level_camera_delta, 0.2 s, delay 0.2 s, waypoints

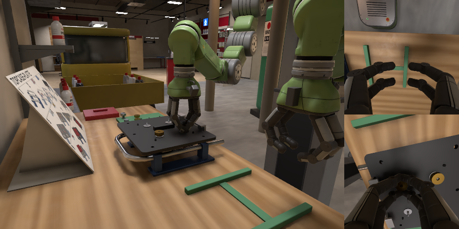R 34 215 620, 0 100 0, -95 0 -31, 0, tips 19 -4 146, 18 3 145, -18 4 145, -18 -2 145. L 239 189 376, 0 100 0, 47 0 -88, 24, tips 18 20 131, 18 -20 131, -18 -20 131, -18 20 130. Base. Camera 302, 0 28 96, 100 0 0

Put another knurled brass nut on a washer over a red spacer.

R500500500500490500512t499489501i500512502m500511501r500487501 L500500500500500500501t500501499i500500500m500499500r500501500 B500500500
